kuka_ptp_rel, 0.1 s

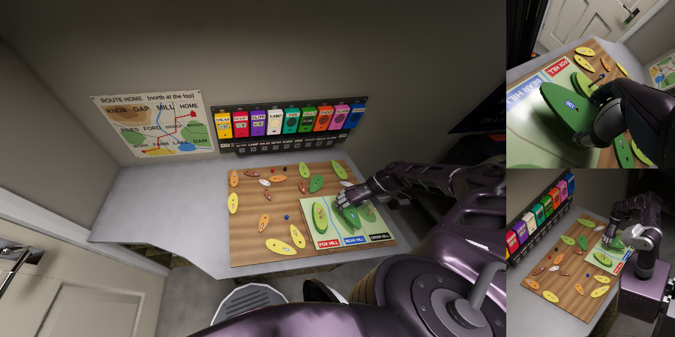R joints 80 81 -129 69 152 -61 -129, 306 -461 91, 1 0 -100, 14 99 0, 51, tips 12 6 104, 18 70 105, 4 71 105, -10 70 102, -23 66 92. Torso joints 786. Base. Head -17 50. Camera 124 -27 683, 62 -19 -77, -29 -96 0

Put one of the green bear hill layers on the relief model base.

PTP_REL {A1 -5.85, A2 -0.59, A3 5.66, A4 -1.23, A5 -0.26, A6 0.00, A7 -0.41}
GRIP(36.4)
